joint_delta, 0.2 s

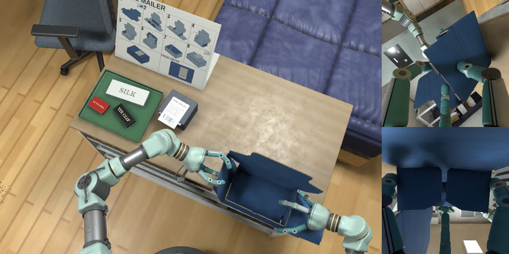R joints 45 40 -36 74 -93 98 12, 534 -176 804, -3 92 -40, -87 17 46, 134, tips 0 -94 140, 73 49 143, -37 22 149. L joints 54 42 -51 91 142 -70 -43, 527 73 882, 2 -94 -33, -1 33 -94, 52, tips 0 34 147, 29 -17 147, -29 -17 147. Torso joints 247. Base. Camera 260 64 2052, 30 15 -94, 43 -90 0

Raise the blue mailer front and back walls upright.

R500499499499500501499501t499507503i499488503m485508499 L496480511506495524497500t500500499i500500500m500500500 B500500500
